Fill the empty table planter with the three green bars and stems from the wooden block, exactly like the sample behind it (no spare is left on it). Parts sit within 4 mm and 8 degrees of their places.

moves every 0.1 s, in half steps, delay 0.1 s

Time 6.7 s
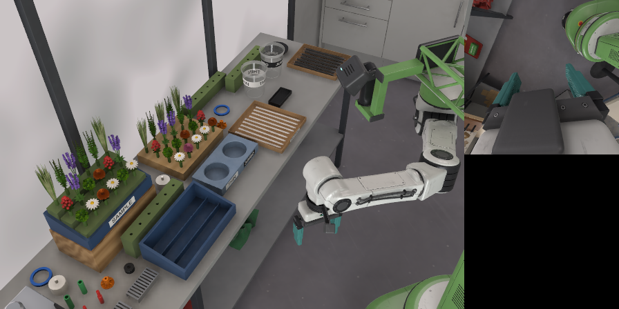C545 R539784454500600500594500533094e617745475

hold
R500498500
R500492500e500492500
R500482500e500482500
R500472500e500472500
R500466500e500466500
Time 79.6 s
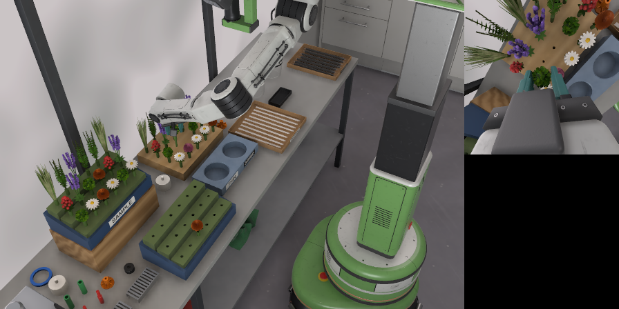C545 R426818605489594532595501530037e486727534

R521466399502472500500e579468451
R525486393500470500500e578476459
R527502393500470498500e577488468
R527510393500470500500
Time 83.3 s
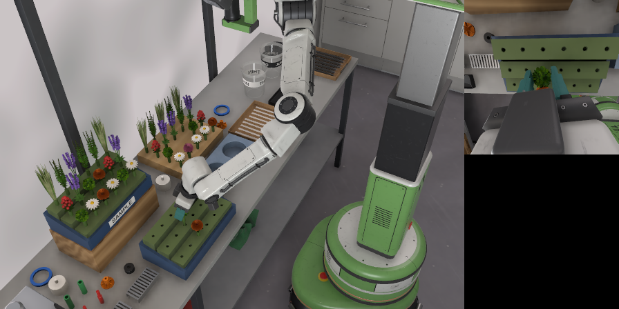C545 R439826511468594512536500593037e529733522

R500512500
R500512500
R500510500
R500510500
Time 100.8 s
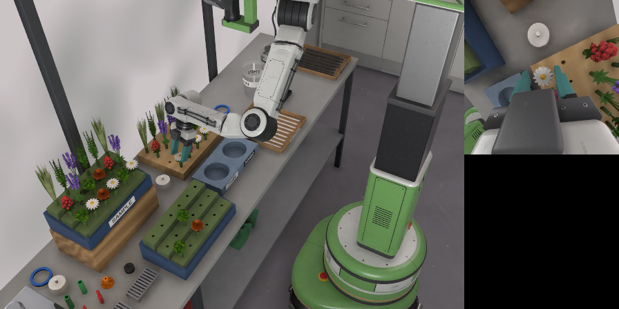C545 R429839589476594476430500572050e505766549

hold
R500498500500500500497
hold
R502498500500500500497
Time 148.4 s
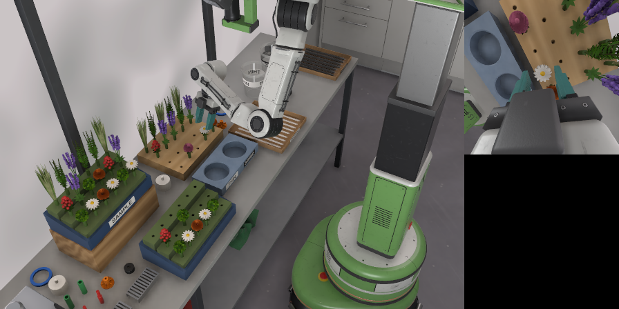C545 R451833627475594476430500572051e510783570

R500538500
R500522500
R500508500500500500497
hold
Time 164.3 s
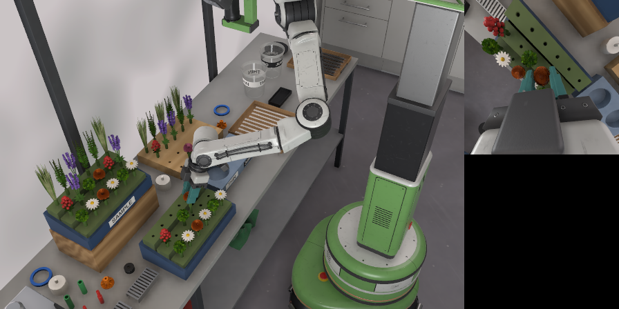C545 R445819521468594486459500591032e543741525

R502510502
R500510502
R500512502
R500512500
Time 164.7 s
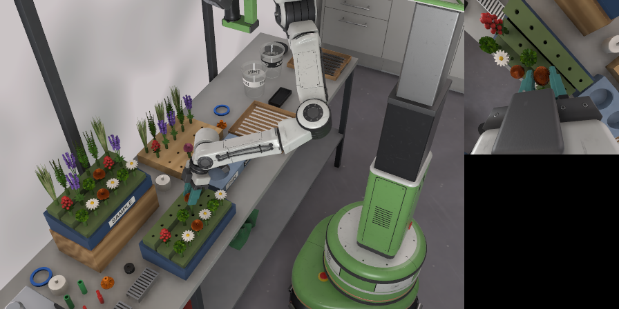C545 R446821521468594486459500591032e544742525

R500512500e494498499
R500510500e494498499
R500510500
R502510500
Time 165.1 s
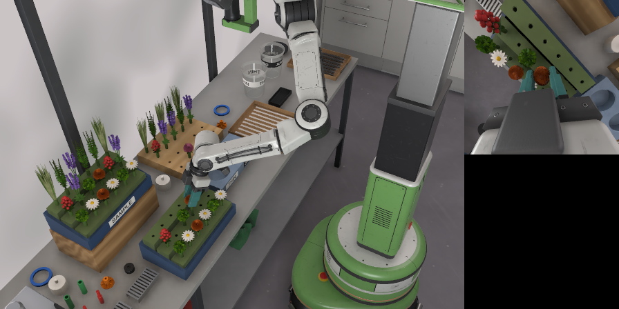C545 R446823521468594486459500591032e543742525

R502510500
R500510500
R500510500
R500510500
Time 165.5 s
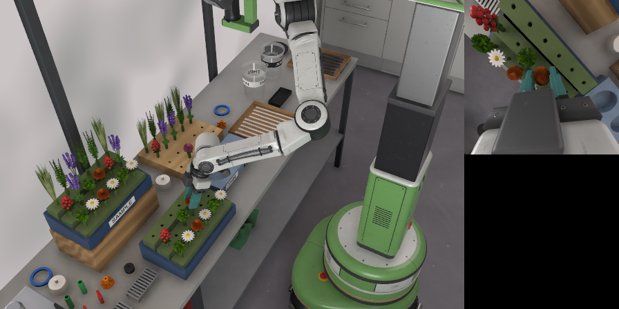C545 R446826521468594486459500591032e543743526

R500510500
R500512500
R500512500
R500512500
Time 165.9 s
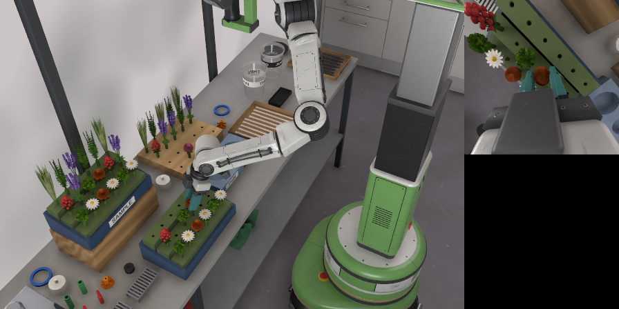C545 R446828521468594486459500591032e542745526

R500510502
R500508502500500498513
hold
R502500500500500500500
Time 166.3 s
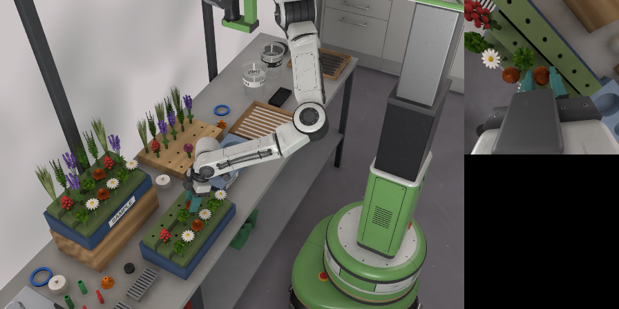C545 R446830521469594486459500591032e542746527

hold
hold
hold
hold
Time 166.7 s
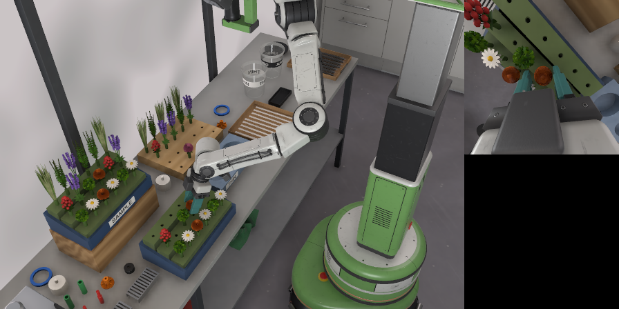C545 R446830521469594486459500591045e542746527

hold
R500472500
R498446504500500500511
R489432527
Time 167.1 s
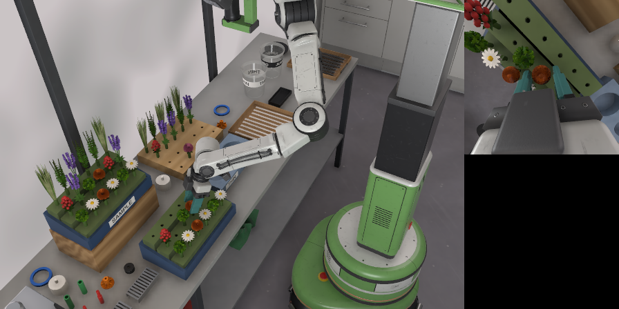C545 R446829521469594486459500591045e542745527

R478440561502502498500
R469456588502504496500e461484490
R467472602502506496500e447494496
R464480611e438504503
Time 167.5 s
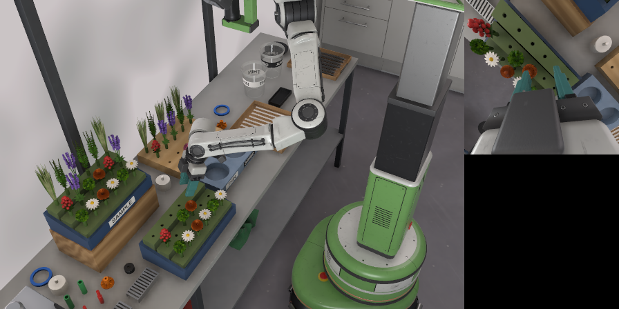C545 R442817532470594487460500592052e539741524

R464482611502504498500
R464482611502504498500
R464482611502506496500
R464482611502506496500
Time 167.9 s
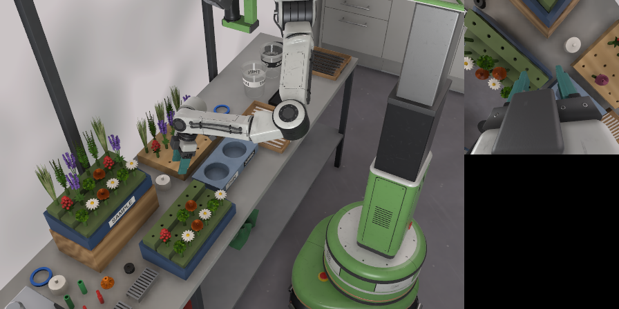C545 R435813554471595489463500593056e525742526

R462482611e412510527
R464482611502504498500e409506532
R464482611502506496500
R463482609502506496500
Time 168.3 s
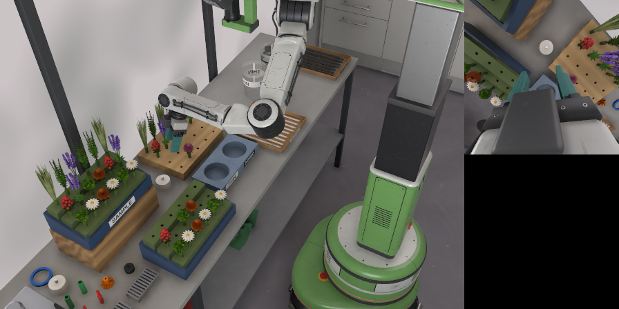C545 R427809578473596490466500594056e507744531

R464482611502506498500
R464480611502504498500
R464480611502504498500e410496564
R464482611502504498500
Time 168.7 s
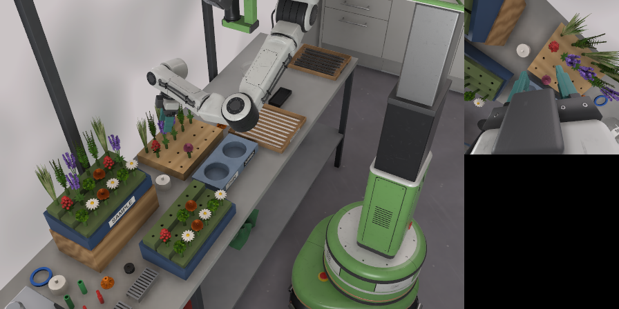C545 R419805600475597492470500595056e488746542

R463486609500506498500
R464490611502506498500
R465496606502504498500e432494582
R473506585502504498500
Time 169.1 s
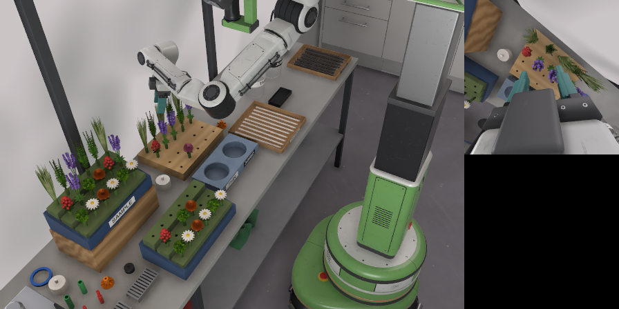C545 R412802623477597494473500596056e471745558

R482514558
R491512529
hold
hold
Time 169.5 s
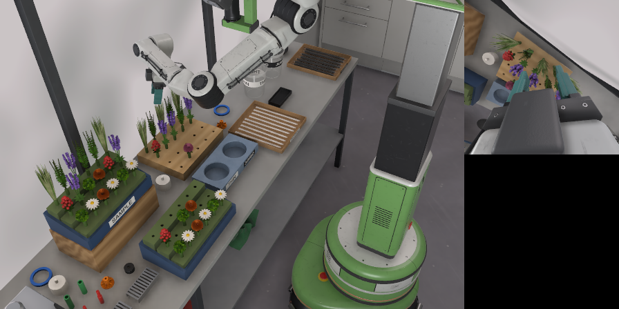C545 R408804637479598495475500597056e464745569

hold
hold
R500524500
R500550500
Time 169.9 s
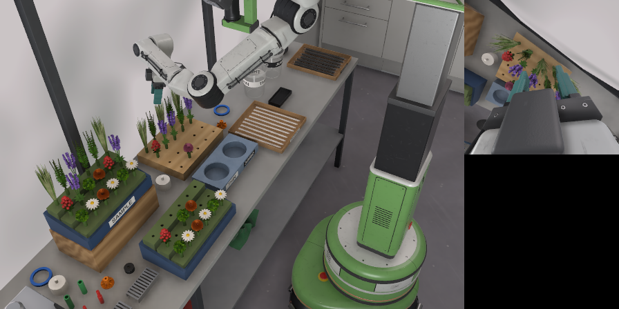C545 R408804637478597495475500597056e464745569

R500566500
R500566498500500500497e509524511
R502556500
R500540500
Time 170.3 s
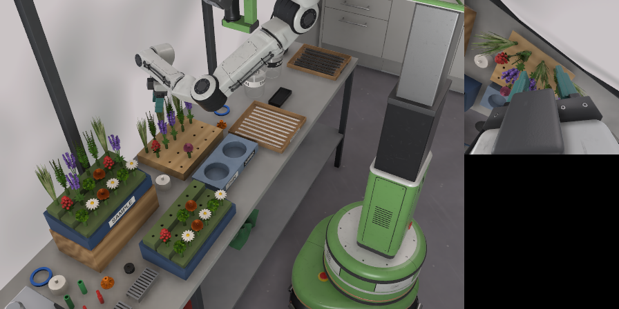C545 R407814637478597495475500597056e466750571

R500522500
R500508500500500500497
hold
R502498500500500500497
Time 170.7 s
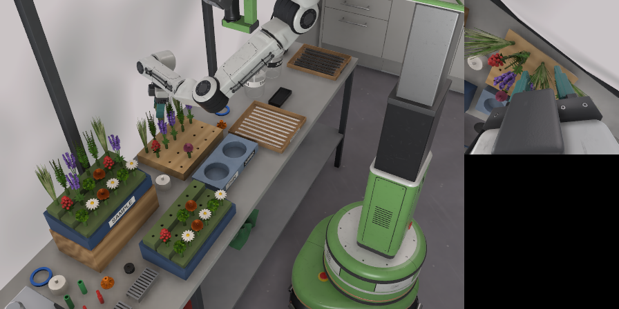C545 R407822637478597495475500597050e467753572

hold
R500498500500500500497
hold
R500500500500500500497
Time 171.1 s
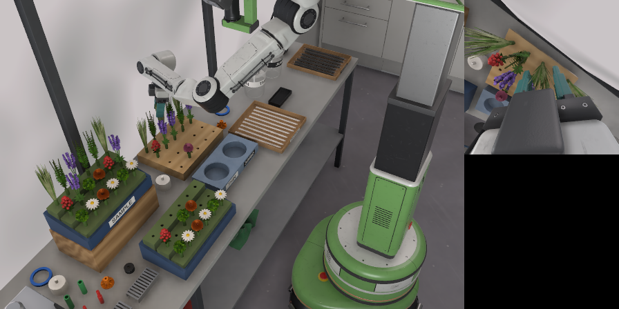C545 R407822637478597495475500597044e467753572

hold
R500500500500500500497
hold
hold
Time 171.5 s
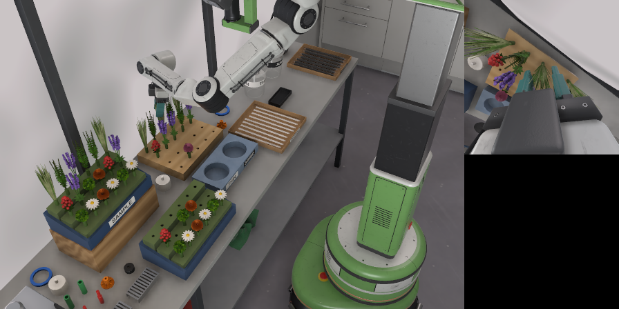C545 R407822637478597495475500597040e467753572

hold
R502474500500500500497
R502446500
R500418500e484462486
R500404500e480454486
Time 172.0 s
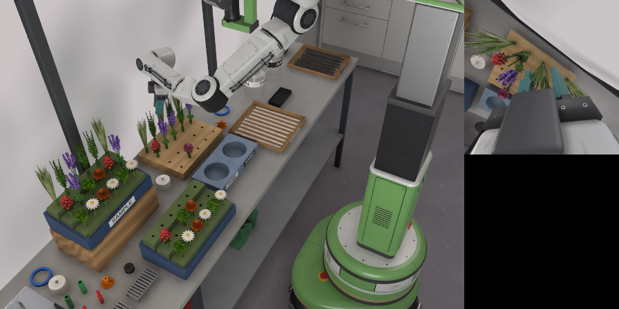C545 R408817637478597495475500597038e466751571

R500394500500500500497e478450486
R500394500e479452488
R499394494e481450488
R504396485e486452483
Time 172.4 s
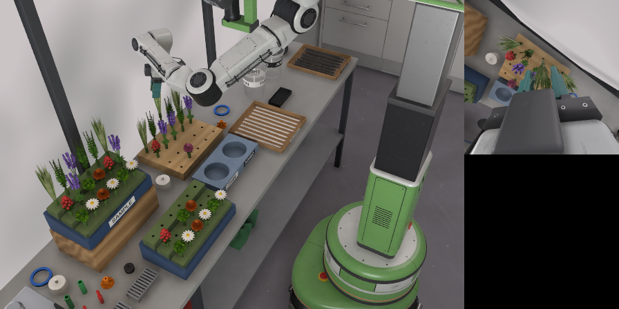C545 R407796637478597495475500597037e462741568

R510406461e502456464
R515420434500498500497
R519440412500496500500
R522460401500496498500
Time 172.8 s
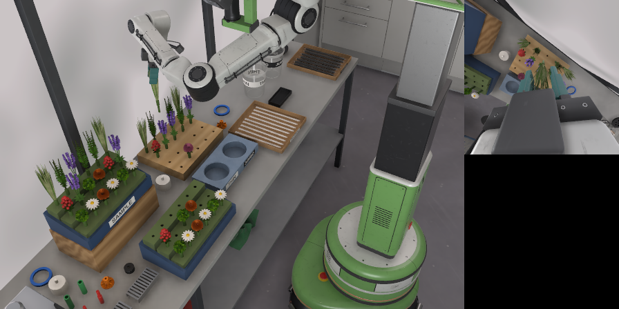C545 R409776629478597495475499597036e462732561

R521482393498496498500
R516500388498496500500e567500428
R514514388500496500500e571504434
R512520388500496500500e572508442
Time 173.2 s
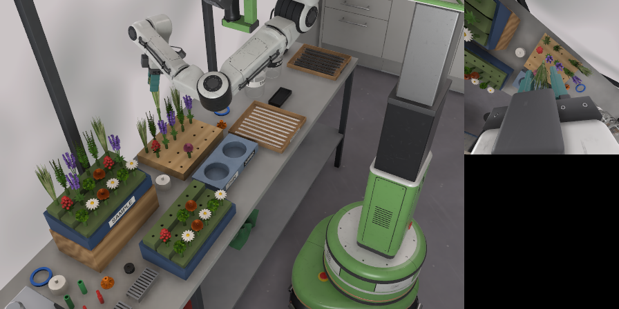C545 R413772607478597494472500596035e474731546

R508522390500496500500e571510450
R504522389500496500500e568506457
R502520389500496500500
R502520389500496500500
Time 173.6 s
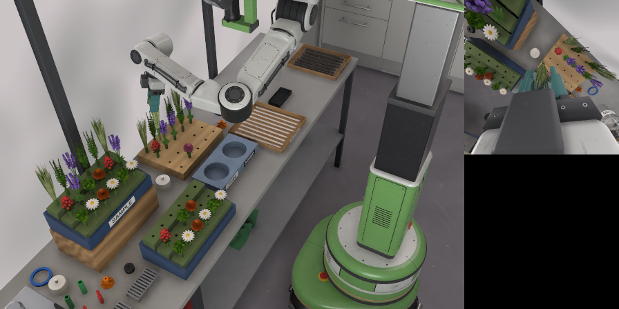C545 R415775587478597493470500595035e489733535

R500518389500496500500
R498516388498494500500e546496477
R498516388e540492480
R496516388500496500500e535496484
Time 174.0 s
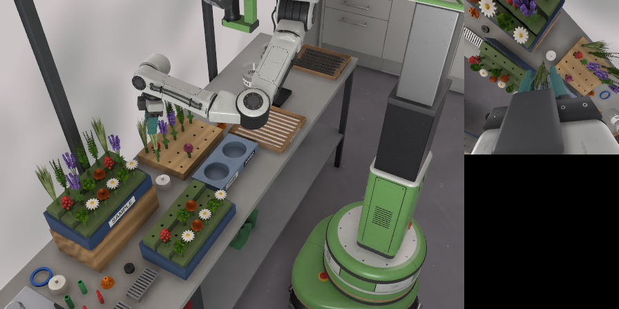C545 R415780561479597493466500594035e501734529

R496516388500496500500e527500489
R496516388500496500500e521494490
R496518388498496500500
R496518388498496500500
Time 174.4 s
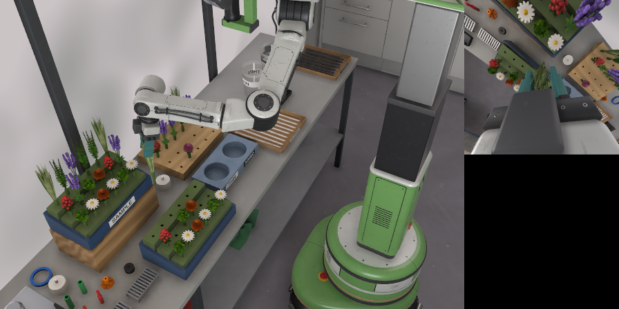C545 R414784538479598492464500593035e507733526

R498518390500496500500
R498516390500496500500
R500516389500496500500
R501518395498496500500e484486502
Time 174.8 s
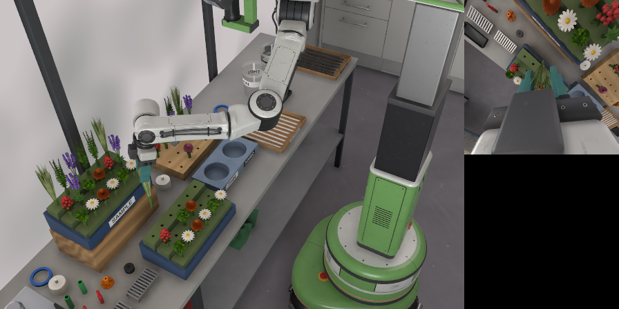C545 R413788514480598492461500592035e507732526

R501524417498496502500
R500526446
R499520474
hold
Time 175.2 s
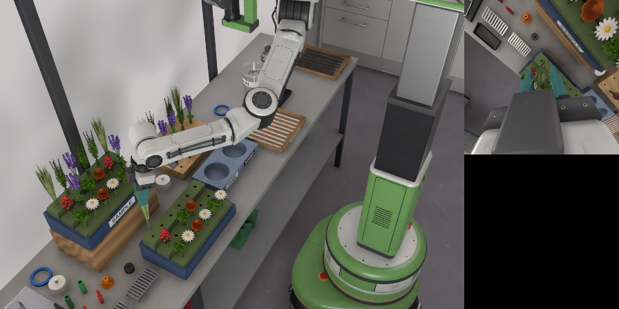C545 R413793497480597491459500591035e504731527

hold
hold
hold
hold
R502502502
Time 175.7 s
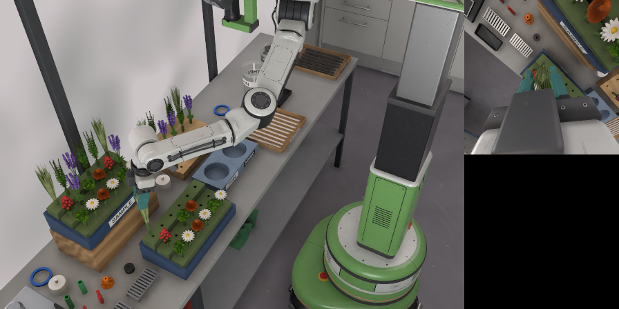C545 R413793495479597491459500591035e504731527

R506504503
R508506503
R508506503
R506508503
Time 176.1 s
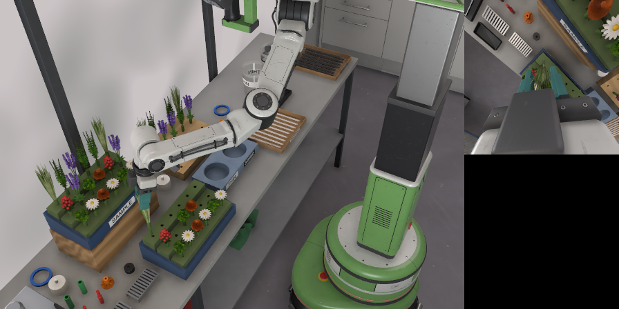C545 R414794496479597491459500591035e505732527

R504508502
R502510500
R500510500
R500510500
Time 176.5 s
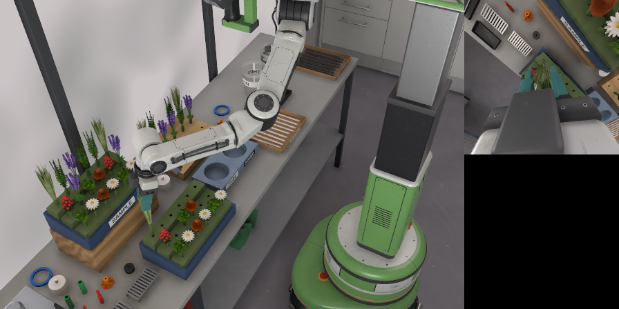C545 R415797496479597491459500591035e506733527

R500510500
R500510500
R500510502
R500510500
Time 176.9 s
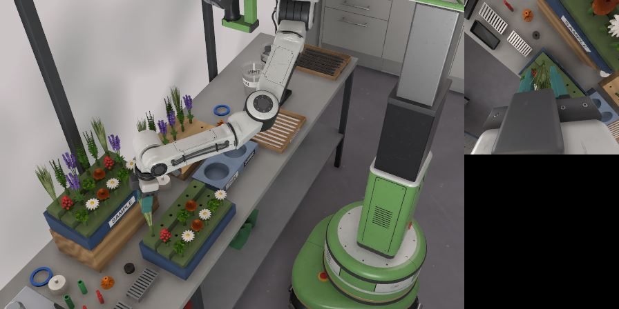C545 R415799496479597491459500591035e505734527

R500510500
R500510500502500498500
R500510498
R498510498
